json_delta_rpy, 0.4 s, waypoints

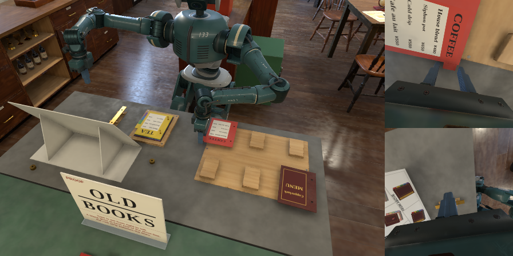R 467 -370 173, -1 0 -100, -99 -14 1, 0. L 439 202 24, 0 0 -100, 99 17 0, 44. Base. Camera 1203 509 820, -67 -31 -67, -42 91 1

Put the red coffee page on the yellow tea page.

{"right": {"position": {"x": 0.0, "y": 0.0, "z": -0.1}, "rotation": {"roll": 0.1, "pitch": 0.1, "yaw": 0.0}}, "left": {"position": {"x": -0.5, "y": -0.2, "z": 0.6}, "rotation": {"roll": -0.1, "pitch": 0.0, "yaw": -0.1}, "grip": 0.03}}
